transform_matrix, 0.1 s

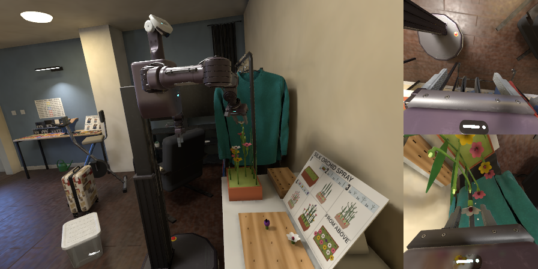R 471 51 392, 30 48 -82, -85 53 0, 45. L 46 366 209, 0 0 -100, 0 100 0, 110. Base. Camera 310 -1070 614, -7 97 -24, 99 4 -10
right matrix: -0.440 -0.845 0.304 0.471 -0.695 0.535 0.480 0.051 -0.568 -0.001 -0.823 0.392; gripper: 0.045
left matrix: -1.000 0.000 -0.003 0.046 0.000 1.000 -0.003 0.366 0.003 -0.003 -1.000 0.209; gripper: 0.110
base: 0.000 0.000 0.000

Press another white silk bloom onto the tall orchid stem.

right matrix: -0.435 -0.847 0.305 0.471 -0.694 0.531 0.486 0.053 -0.574 -0.001 -0.819 0.373; gripper: 0.035
left matrix: -1.000 0.000 -0.002 0.046 0.000 1.000 -0.002 0.365 0.002 -0.002 -1.000 0.209
base: 0.000 0.000 0.001
